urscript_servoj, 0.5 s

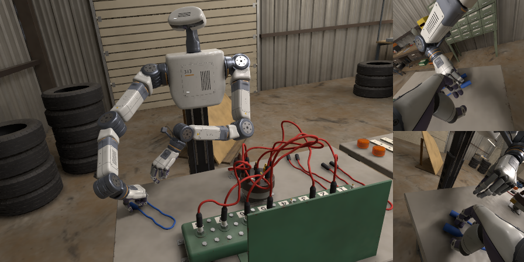R joints 57 37 -70 43 99 -102 -122, 497 -351 16, -19 -9 -98, -63 77 5, 32, tips 15 23 124, 24 70 125, 6 70 125, -10 40 66, -21 39 59. L joints 34 -7 -63 87 26 -66 22, 420 -239 84, -13 -17 -98, -64 77 -5, 24, tips 15 -27 124, 23 -66 126, 7 -67 125, -10 -40 66, -21 -39 59. Torso joints 821. Base. Camera 1413 -164 674, -92 9 -37, 14 99 -9
servoj([0.9925, 0.6379, -1.2274, 0.7531, 1.7311, -1.7879, -2.1365]) # right
rq_move(171) # right
set_thumb([0.015, 0.023, 0.124]) # right
set_index([0.024, 0.070, 0.125]) # right
set_middle([0.006, 0.070, 0.125]) # right
set_ring([-0.010, 0.040, 0.066]) # right
set_little([-0.021, 0.039, 0.059]) # right
servoj([0.5955, -0.1140, -1.0943, 1.5143, 0.4508, -1.1457, 0.3833]) # left
rq_move(191) # left
set_thumb([0.015, -0.027, 0.124]) # left
set_index([0.023, -0.066, 0.126]) # left
set_middle([0.007, -0.067, 0.125]) # left
set_ring([-0.010, -0.040, 0.066]) # left
set_little([-0.021, -0.039, 0.059]) # left
set_torso([0.821])
set_base([0.000, 0.000, 0.0000])

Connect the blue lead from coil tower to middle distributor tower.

servoj([0.9907, 0.6365, -1.2290, 0.7496, 1.7294, -1.7867, -2.1391]) # right
rq_move(211) # right
set_thumb([0.015, 0.031, 0.125]) # right
set_index([0.024, 0.063, 0.125]) # right
set_middle([0.006, 0.061, 0.125]) # right
servoj([0.5964, -0.1149, -1.0939, 1.5128, 0.4515, -1.1459, 0.3830]) # left
rq_move(190) # left
set_thumb([0.015, -0.026, 0.124]) # left
set_base([0.000, 0.000, -0.0004])
